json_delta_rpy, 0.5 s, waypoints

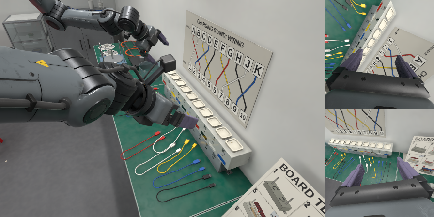R 460 -314 403, 72 27 -64, 35 -94 0, 94. L 578 144 361, 63 16 -76, 65 42 63, 94. Base. Camera 294 -663 713, 27 74 -61, 94 -34 1

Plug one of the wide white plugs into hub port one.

{"right": {"position": {"x": 0.0, "y": 0.2, "z": -0.1}}, "left": {"position": {"x": 8.8, "y": 69.0, "z": 27.7}, "rotation": {"roll": 31.8, "pitch": 1.3, "yaw": -37.7}}, "base": {"forward": 0.1, "left": 0.0, "turn_left": 0.0}}
